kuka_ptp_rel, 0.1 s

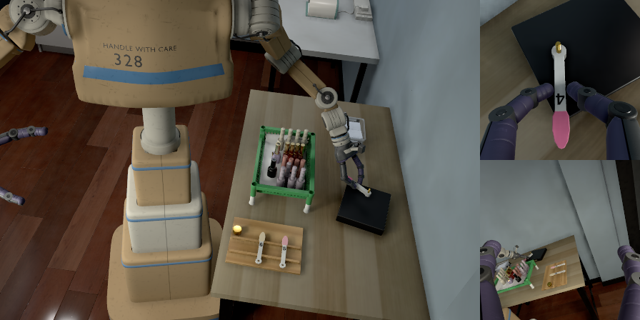R joints 34 49 -3 87 -78 38 154, 427 -246 478, 23 97 -7, 87 -24 -43, 126, tips 0 -74 146, 0 74 147. L joints -41 21 41 79 -25 -10 128, 133 648 47, 53 35 -77, 56 -83 0, 14, tips 0 16 146, 0 -15 147. Torso joints 633. Base. Camera 1113 33 1123, -71 15 -69, 14 99 7

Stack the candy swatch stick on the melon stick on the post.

R: PTP_REL {A1 0.03, A2 0.01, A3 0.04, A4 0.05, A5 -0.01, A6 -0.01, A7 0.08}
L: PTP_REL {A1 -0.93, A2 0.16, A3 0.17, A4 1.51, A5 -0.17, A6 -0.58, A7 1.08}
L: GRIP(16.4)
